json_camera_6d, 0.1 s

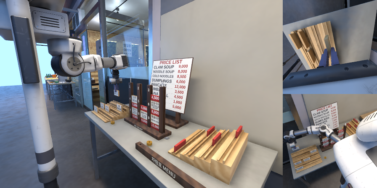R -239 -29 1272, 2 98 20, 79 -14 60, 9. Base. Camera 391, -1 -98 -18
{"arm": {"position": [-0.239, -0.029, 1.272], "rotation": [-0.610, -0.146, 0.779, 0.792, -0.137, 0.595], "gripper": 0.009}, "base": [0.000, 0.000, 0.000]}

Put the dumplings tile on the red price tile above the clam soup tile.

{"arm": {"position": [-0.193, -0.052, 1.228], "rotation": [-0.609, -0.145, 0.779, 0.793, -0.130, 0.596], "gripper": 0.000}, "base": [0.000, 0.000, 0.000]}
